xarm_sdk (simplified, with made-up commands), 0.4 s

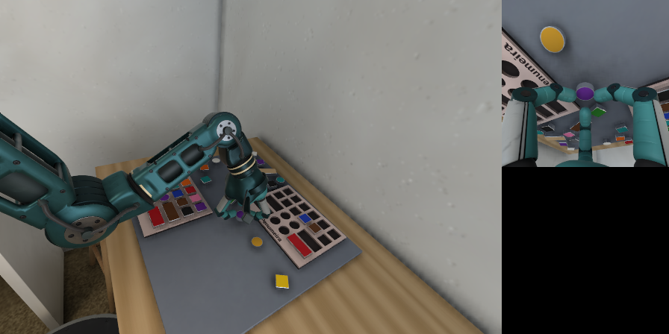R 522 25 34, 9 17 -98, -55 83 9, 27, tips 0 -24 137, 20 11 137, -17 10 135. Base. Camera 283 -324 476, 47 66 -58, 86 -50 12
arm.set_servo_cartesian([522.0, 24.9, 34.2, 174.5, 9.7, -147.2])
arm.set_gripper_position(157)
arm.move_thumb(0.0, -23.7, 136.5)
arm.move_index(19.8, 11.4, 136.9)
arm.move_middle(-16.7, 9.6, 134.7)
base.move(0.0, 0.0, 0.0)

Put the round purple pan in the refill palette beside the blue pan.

arm.set_servo_cartesian([560.5, 1.9, 45.1, 174.4, 9.4, -157.0])
arm.set_gripper_position(73)
arm.move_thumb(0.0, -20.2, 134.7)
arm.move_index(15.9, 8.5, 134.9)
arm.move_middle(-16.3, 9.6, 134.6)
